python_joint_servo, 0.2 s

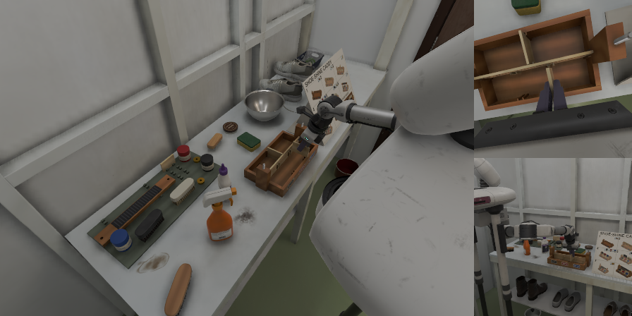R joints 108 104 -100 112 -77 58 -10, 585 -357 91, 31 6 -95, 19 -98 0, 5. Torso joints 682. Base. Camera 182 338 795, 53 -47 -70, -68 -73 -3
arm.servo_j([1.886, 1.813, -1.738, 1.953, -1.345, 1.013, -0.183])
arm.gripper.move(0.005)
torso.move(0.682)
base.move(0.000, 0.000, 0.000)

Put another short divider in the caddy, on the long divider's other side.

arm.servo_j([1.863, 1.818, -1.749, 1.947, -1.357, 1.012, -0.156])
arm.gripper.move(0.000)
